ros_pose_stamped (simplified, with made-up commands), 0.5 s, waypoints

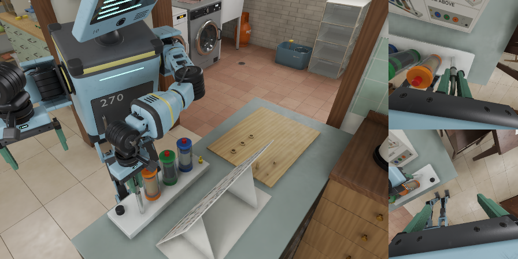R 391 -331 1183, 0 0 -100, 0 -100 0, 110. L 473 -131 996, 0 1 -100, 25 -97 -1, 17. Base. Camera 1023 -263 1650, -65 42 -63, 56 83 -2
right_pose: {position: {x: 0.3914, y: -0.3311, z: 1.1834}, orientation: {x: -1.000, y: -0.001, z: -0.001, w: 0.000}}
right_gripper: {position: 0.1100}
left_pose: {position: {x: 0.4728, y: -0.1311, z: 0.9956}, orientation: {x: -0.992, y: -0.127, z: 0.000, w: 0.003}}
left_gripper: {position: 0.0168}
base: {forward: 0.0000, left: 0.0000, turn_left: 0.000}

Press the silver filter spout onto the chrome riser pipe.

right_pose: {position: {x: 0.3914, y: -0.3310, z: 1.1835}, orientation: {x: -1.000, y: -0.001, z: -0.001, w: 0.000}}
left_pose: {position: {x: 0.4734, y: -0.1308, z: 0.9628}, orientation: {x: -0.992, y: -0.127, z: -0.001, w: -0.001}}
left_gripper: {position: 0.0077}
base: {forward: 0.0001, left: -0.0002, turn_left: 0.000}
